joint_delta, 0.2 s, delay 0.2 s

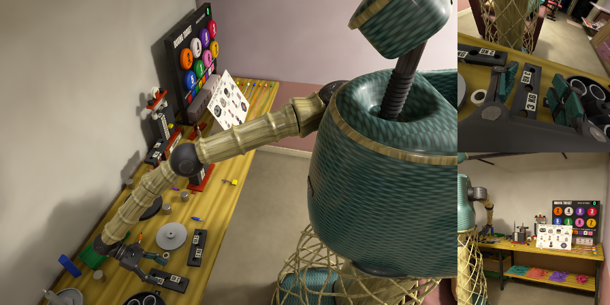R joints 79 -5 18 34 7 -98 28, 740 18 78, -81 28 -51, 33 94 0, 66. Torso joints 835. Base. Camera 407 550 1194, 3 -72 -69, -100 3 -7

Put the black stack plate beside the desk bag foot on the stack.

R491499499490500499499500 B500500500
